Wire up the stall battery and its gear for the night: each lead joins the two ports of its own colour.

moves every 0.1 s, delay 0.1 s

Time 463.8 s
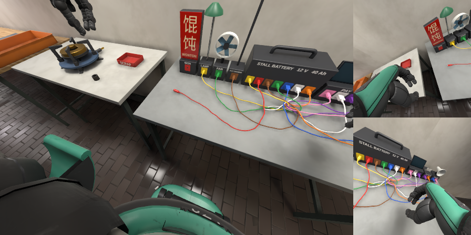C553 R614572296498599510577495564018t515530625i523564625m506563625r490540566l479539560e621533194 L438524344500600500490500400019t515471624i524437625m506436625r490460566l479461559e379527280 E521546

B505524506
B507533509
B509541511
B510548513
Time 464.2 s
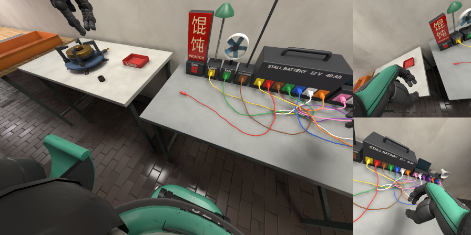C553 R614572296498599510577495564018t515530625i523564625m506563625r490540566l479539560e621533193 L438524344500600500490500400019t515471624i524437625m506436625r490460566l479461559e380527280 E521546

L499500501 B512554515
B513560516
B514565518
B514569519
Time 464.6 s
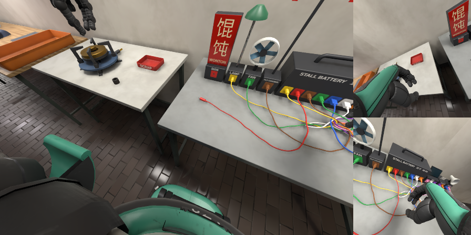C553 R614572296498599510577495564018t515530625i523564625m506563625r490540566l479539560e620533193 L438524344500600500490500400019t515471624i524437625m506436625r490460566l479461559e379527280 E521546

B514571519
B515572519
B515571519
B515570519
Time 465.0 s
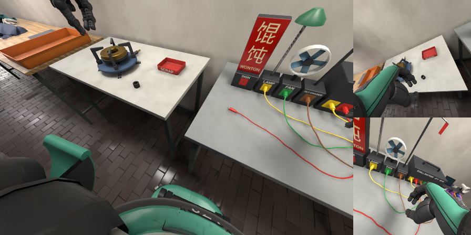C553 R614572296499600510577495564018t515530625i523564625m506563625r490540566l479539560e621533193 L438524344500600500490500400019t515471624i524437625m506436625r490460566l479461559e380527280 E521546

B514568519
B513564518
B512559516
B512554514
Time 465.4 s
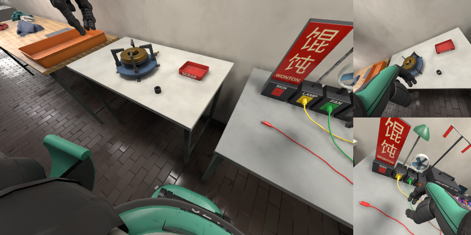C553 R614572296499600510577495564018t515530625i523564625m506563625r490540566l479539560e622533193 L438524344500600500490500400019t515471624i524437625m506436625r490460566l479461559e381527279 E521546

B511548513
B509540511
B507532509
B505523507
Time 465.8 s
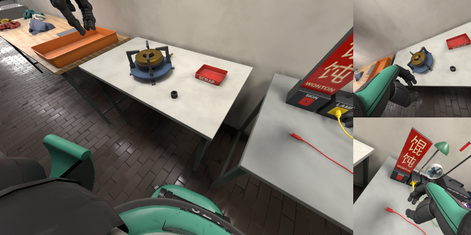C553 R614572296499600510577495564018t515530625i523564625m506563625r490540566l479539560e622533193 L438524344500600500490500400019t515471624i524437625m506436625r490460566l479461559e381527279 E521546

B503514504
hold
hold
hold
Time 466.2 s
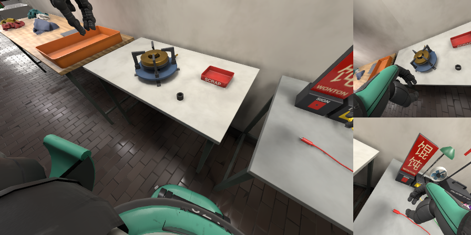C553 R614572296499600510577495564018t515530625i523564625m506563625r490540566l479539560e621533193 L438524344500600500490500400019t515471624i524437625m506436625r490460566l479461559e380527280 E521546

hold
hold
hold
R500503500 L500503501
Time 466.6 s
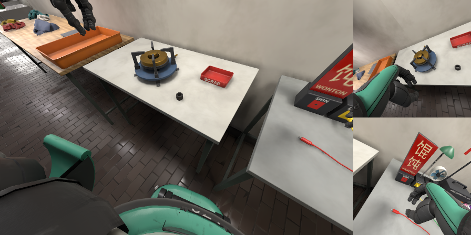C553 R614572296499600510577495564018t515530625i523564625m506563625r490540566l479539560e621533193 L438524344500600500490500400019t515471624i524437625m506436625r490460566l479461559e380527280 E521546

R501512500e501511501 L501511501e500510502
R501521500499500500500e501521502 L501520501e501520503
R500528501e502525502 L501527501499500501500e501526503
R500525502e501520500 L500525502e500523501
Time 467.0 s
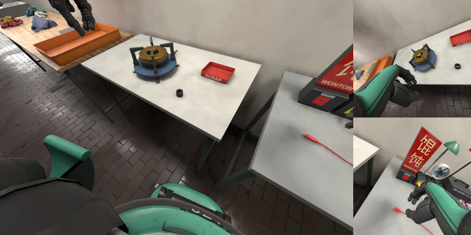C555 R613573294498600509576496564018t515530625i523564625m506563625r490540566l479539560e620533191 L437525342500600499490499400019t515471624i524437625m506436625r490460566l479461559e379527277 E521546

R500520500e501516499 L500520500e500520500
R500515499e501513499 L499515498e500518500
R500509499501500500500e500510498 L499510497e501516501
R500502499e500506498 L499503497501500499500e501509500
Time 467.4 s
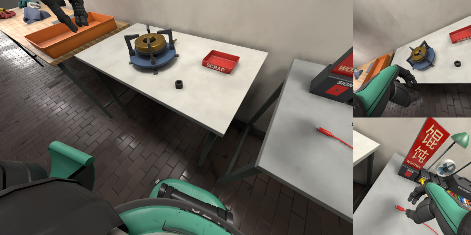C557 R612571290499600509576495564018t515530625i523564625m506563625r490540566l479539560e620529188 L435523338500600499491499400019t515471624i524437625m506436625r490460566l479461559e377525273 E521546

Le500500498
hold
hold
hold
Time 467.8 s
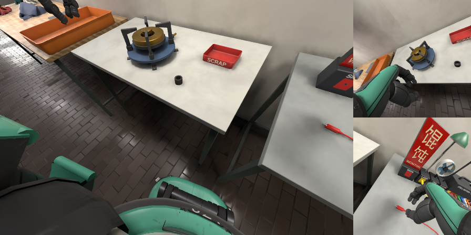C557 R611569289499600510576495564018t515530625i523564625m506563625r490540566l479539560e619528187 L434521337500600500491500400019t515471624i524437625m506436625r490460566l479461559e377524272 E521546

E497500
E481500
E452500
E417500
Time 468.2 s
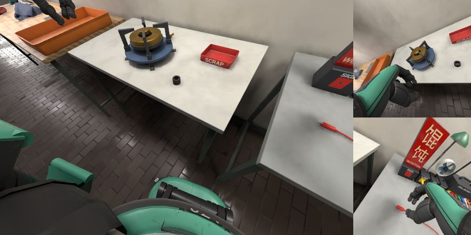C557 R607569296498600509572495569018t515530625i523564625m506563625r490540566l479539560e622528194 L428521332500600500497500400019t515471624i524437625m506436625r490460566l479461559e375524264 E518546

E386500
E366500
E360500
E369500
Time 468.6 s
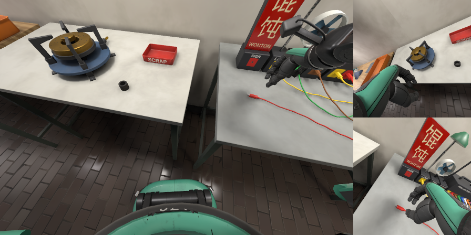C558 R563569340494600507531495595018t515530625i523564625m506563625r490540566l479539560e624528257 L388521287500600500545500411019t515471624i524437625m506436625r490460566l479461559e373524201 E489546

E391500
E426500
hold
hold
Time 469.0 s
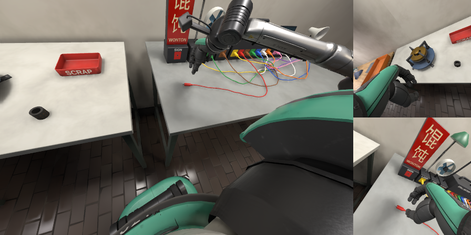C556 R518570356491600505494495600018t515530625i523564625m506563625r490540566l479539560e606529301 L375522242500600500574500433019t515471624i524437625m506436625r490460566l479461559e393524157 E467546

hold
hold
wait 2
R500501500
R502508502
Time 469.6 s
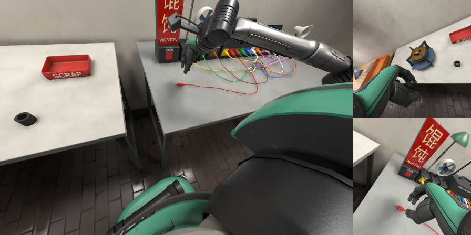C556 R516570356491600504492495600018t515530625i523564625m506563625r490540566l479539560e604529303 L375522240500600500576500435019t515471624i524437625m506436625r490460566l479461559e394525155 E466546

R505516505
R508524508
R509528510
R508527509
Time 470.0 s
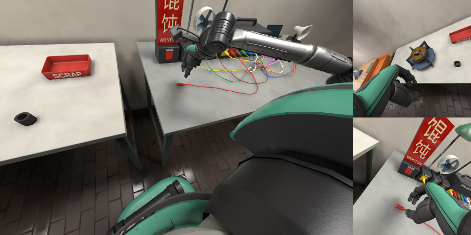C556 R519579359491600504492495600018t515530625i523564625m506563625r490540566l479539560e605527302 L375522240500600500576500435019t515471624i524437625m506436625r490460566l479461559e394525155 E466546

R506521507
R504512504501500500500
hold
hold
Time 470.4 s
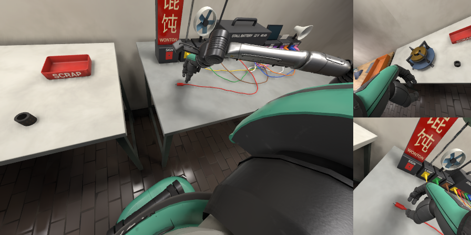C556 R520585361491600505491494599018t515530625i523564625m506563625r490540566l479539560e606527301 L375522240500600500576500435019t515471624i524437625m506436625r490460566l479461559e394524155 E466546

hold
hold
R495511500500496501500
R491522500500493501500
R492524500500494500500
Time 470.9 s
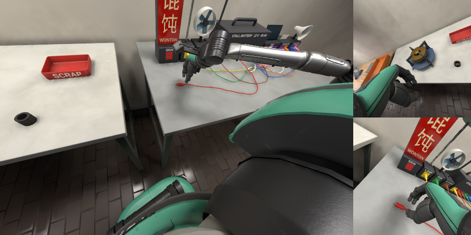C556 R519588361491599504488494599018t515530625i523564625m506563625r490540566l479539560e605528302 L375522240500600500576500435019t515471624i524437625m506436625r490460566l479461559e394525155 E466546

R495518500500497500500
R498509500
R500503500
Rt501500500
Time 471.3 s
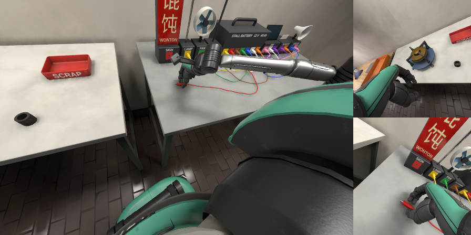C555 R517593362490599504484494599018t514530624i523564625m506563625r490540566l479539560e604530303 L375522240500600500576500435019t515471624i524437625m506436625r490460566l479461559e394525156 E466546

hold
Rt501504500i500498500m500498500
Rt501505500i500496500m500496500
Rm500496500
R500503501500500500500t501506499i500496500m500495500
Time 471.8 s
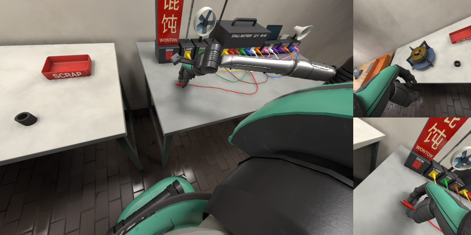C555 R517593361490599504484495599013t515532625i523561625m506560625r490540566l479539560e604530303 L375522240500600500576500435019t515471624i524437625m506436625r490460566l479461559e394525156 E466546

Rt500506499i500496500m500495500
Rt500501500i500496500m500495500
Rt501505498i500499499m500499499
Rt501513496i499497498m500497497r500500497l500500498
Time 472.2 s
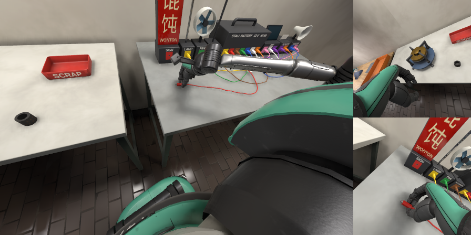C556 R517593362490599504484494598010t515533625i524558625m506557626r490540566l479539560e604530303 L375522240500600500576500435019t515471624i524437625m506436625r490460566l479461559e394525156 E466546

Rt502520493i499494497m499494496l501500497
Ri498493497r500500497
Ri498492497m499493497r500500497l501501497
Rt502516494r500500497
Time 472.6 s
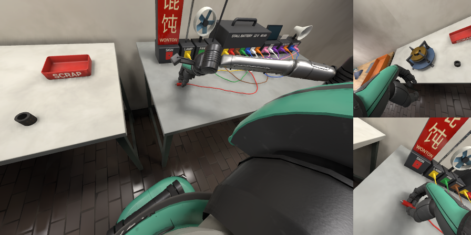C556 R517593361490599504484494598007t515536624i523559625m506557624r490540563l479539557e604530303 L375522240500600500576500435019t515471624i524437625m506436625r490460566l479461559e394525156 E466546

Rl500500498
Rr500500497l500500498
hold
R501501501500502500500i499491497r500501497l500501498
R500494501500511500500
R498485502500521500500
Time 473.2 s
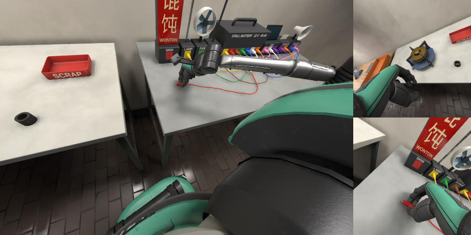C556 R517593362490599504486495599007t515536623i523559625m506557624r490540558l479540553e604532304 L375522240500600500576500435019t515471624i524437625m506436625r490460566l479461559e394525156 E466546

R496478503500527500500r500501498l500501498
R496477503500529500500
R496478504500530500500
R495479505500530500500t501515495r499502499
